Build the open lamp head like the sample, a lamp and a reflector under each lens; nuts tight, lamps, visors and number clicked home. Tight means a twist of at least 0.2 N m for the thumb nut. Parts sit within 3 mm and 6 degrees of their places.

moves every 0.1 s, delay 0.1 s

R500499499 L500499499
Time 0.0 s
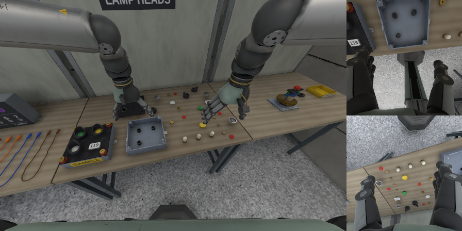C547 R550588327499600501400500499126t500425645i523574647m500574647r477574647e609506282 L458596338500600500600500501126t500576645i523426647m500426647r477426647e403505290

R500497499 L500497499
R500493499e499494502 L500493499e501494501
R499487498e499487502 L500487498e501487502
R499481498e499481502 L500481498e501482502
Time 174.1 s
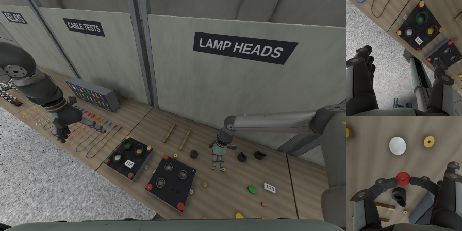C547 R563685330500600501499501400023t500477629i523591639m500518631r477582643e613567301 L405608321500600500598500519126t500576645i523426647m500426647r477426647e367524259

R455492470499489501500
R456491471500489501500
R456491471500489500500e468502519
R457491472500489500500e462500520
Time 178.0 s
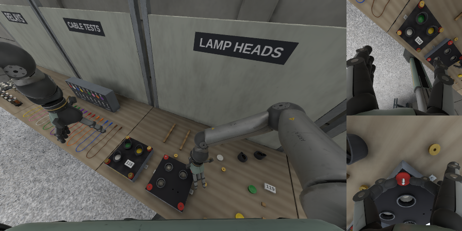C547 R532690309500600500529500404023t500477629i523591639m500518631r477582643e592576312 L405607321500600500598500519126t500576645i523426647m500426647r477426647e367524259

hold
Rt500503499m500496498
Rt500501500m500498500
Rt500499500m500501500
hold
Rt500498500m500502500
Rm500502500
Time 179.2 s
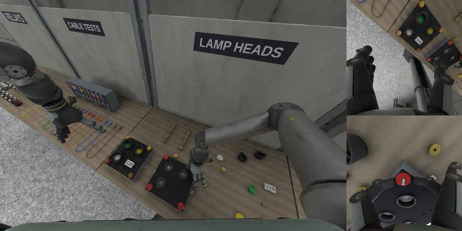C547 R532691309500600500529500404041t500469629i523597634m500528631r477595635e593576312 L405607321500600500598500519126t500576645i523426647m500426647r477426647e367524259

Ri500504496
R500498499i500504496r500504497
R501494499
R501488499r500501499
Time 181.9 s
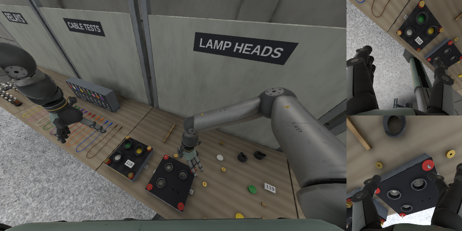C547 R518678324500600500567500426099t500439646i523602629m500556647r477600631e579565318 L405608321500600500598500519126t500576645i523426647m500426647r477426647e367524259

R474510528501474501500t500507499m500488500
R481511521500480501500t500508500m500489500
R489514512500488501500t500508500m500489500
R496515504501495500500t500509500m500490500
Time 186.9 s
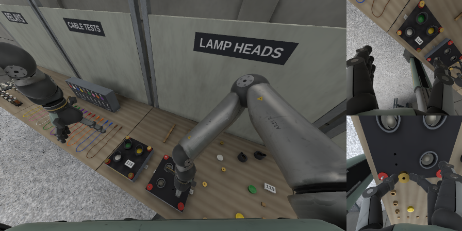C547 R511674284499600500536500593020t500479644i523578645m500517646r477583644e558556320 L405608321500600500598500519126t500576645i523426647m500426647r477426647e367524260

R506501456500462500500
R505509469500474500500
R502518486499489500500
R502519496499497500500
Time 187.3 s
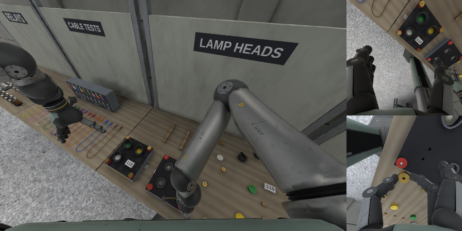C547 R513676268499600500488500599020t500479644i523578645m500517646r477583644e546559319 L406608321500600500598500519126t500576645i523426647m500426647r477426647e368524260

R502509500500500500500
hold
hold
R500499498
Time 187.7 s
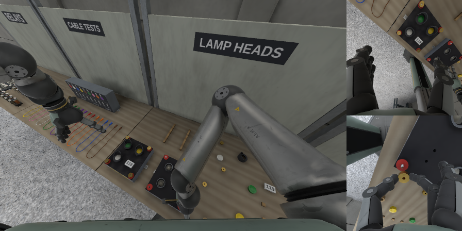C547 R513680268500600500488500599020t500479644i523578645m500517646r477583644e545564319 L405608321500600500598500519126t500576645i523426647m500426647r477426647e367524260

hold
R500500499
R497501498
R493502496e496507499
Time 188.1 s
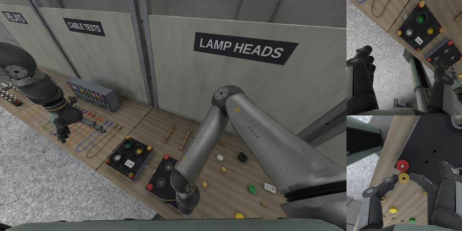C547 R513680268500600500488500599020t500479644i523578645m500517646r477583644e545564319 L406608321500600500598500519126t500576645i523426647m500426647r477426647e367524260

R492502496e500512499
R494502497e501511499
R497501497e501507499
R499500498
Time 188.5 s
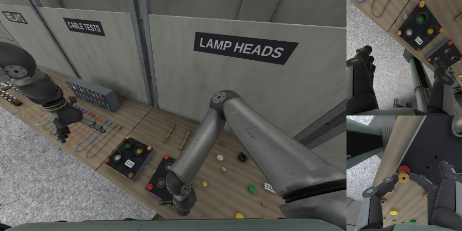C547 R509681267500600500488500599020t500479644i523578645m500517646r477583644e544568318 L406607321500600500598500519126t500576645i523426647m500426647r477426647e367524260

R500500499
hold
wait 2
R502499499
R503499499
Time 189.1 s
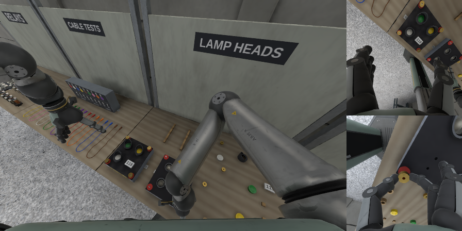C547 R509681267500600500488500599020t500479644i523578645m500517646r477583644e544569318 L406608321500600500598500519126t500576645i523426647m500426647r477426647e367524260

hold
R502500499
hold
hold
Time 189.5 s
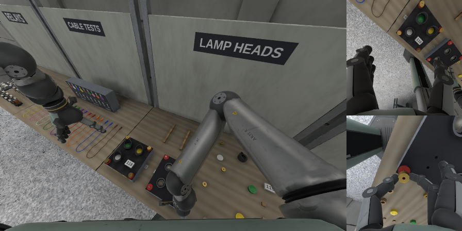C547 R510681267500600500488500599020t500479644i523578645m500517646r477583644e544569318 L406608321500600500598500519126t500576645i523426647m500426647r477426647e367524260

hold
R500500499
R500501500
R500502500
R501503499
R501506499
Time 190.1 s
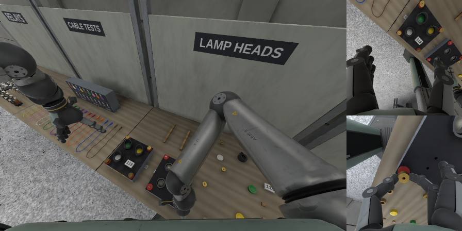C547 R509682267500600500488500599020t500479644i523578645m500517646r477583644e544569318 L406608321500600500598500519126t500576645i523426647m500426647r477426647e367524260

R501509499
R502507499
R501502499
hold
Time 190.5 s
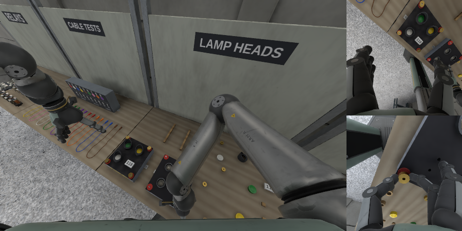C547 R510685267500600500488500599020t500480644i523578645m500517646r477583644e544572318 L406608321500600500598500519126t500576645i523426647m500426647r477426647e367524260

hold
R500500499500508500500
R500500499500518500500
R500500499500534500500
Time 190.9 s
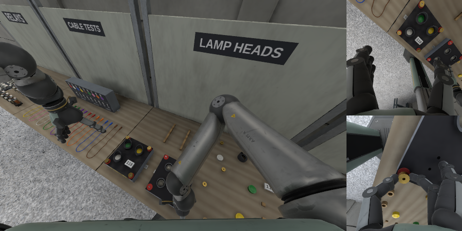C547 R510685267500600500496500600020t500480644i523578645m500517646r477583644e545572318 L405608321500600500598500519126t500576645i523426647m500426647r477426647e367524260

R501500499500548500500
R501500499500554500500
R500500499500556500500
R500500499501555500500
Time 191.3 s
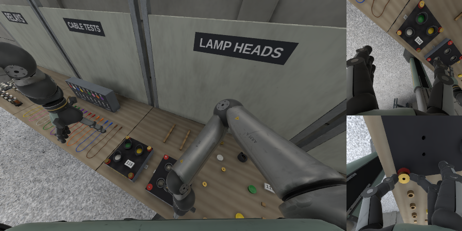C547 R510685267500600500562500579020t500480644i523578645m500517646r477583644e549576318 L405608321500600500598500519126t500576645i523426647m500426647r477426647e367524260

R501500499501555500500
R501500498500556500500
R500500499500555500500e510510498
R500500498500555500500
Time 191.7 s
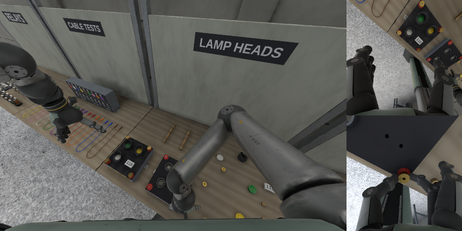C547 R510685267500600500600500507020t500480644i523578645m500517646r477583644e554582317 L405608321500600500598500519126t500576645i523426647m500426647r477426647e367524260

R500499498501555500500
R500499498501556500500
R500500498500555501500
R500500498500555501500e501498501
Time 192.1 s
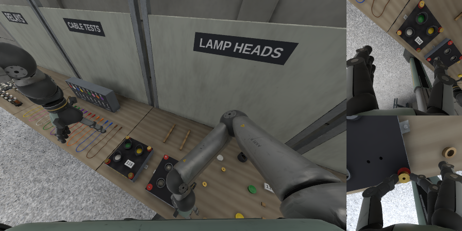C547 R510685267500600500566500424020t500480644i523578645m500517646r477583644e559589315 L405608321500600500598500519126t500576645i523426647m500426647r477426647e367524260

R500499498500555500500e495494502
R500499498500556500500
R500500498500555500500e499499500
R500500498500555500500e496496501
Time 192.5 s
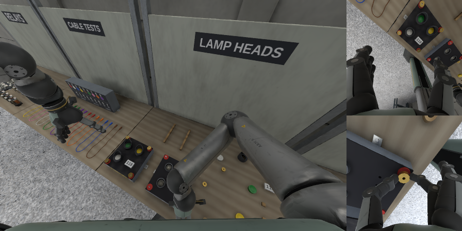C547 R510685267500600500489500401020t500480644i523578645m500517646r477583644e558587315 L405608321500600500598500519126t500576645i523426647m500426647r477426647e367524260

R499499498500555500500
R499499498500555500500e499499500
R500500498500556500500e497496501
R499500498500555500500
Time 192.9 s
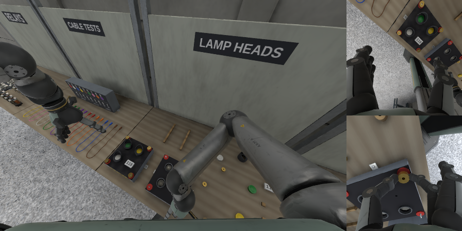C547 R510685267500600500425500433020t500479644i523578645m500516646r477583644e557588315 L405608321500600500598500519126t500576645i523426647m500426647r477426647e367524260

R499499499500555500500e502501500
R500499499500556500500m500483494e499497501
R500499499500556500500
R500499499500556500500e507507498
